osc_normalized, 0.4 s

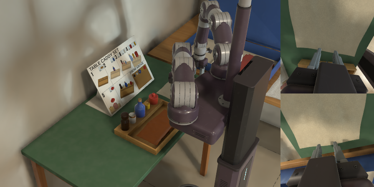R 334 -468 857, -1 0 -100, 100 -6 -1, 41. L 346 -254 858, -1 1 -100, -100 6 1, 41. Base. Camera -555 1329 2293, 46 -63 -62, -81 -59 -1

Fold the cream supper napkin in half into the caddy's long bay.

[0.000, 0.001, -0.231, 0.000, 0.000, 0.000, 0.13, -0.001, 0.004, -0.233, -0.001, -0.002, -0.014, 0.13, 0.000, 0.000, 0.000]
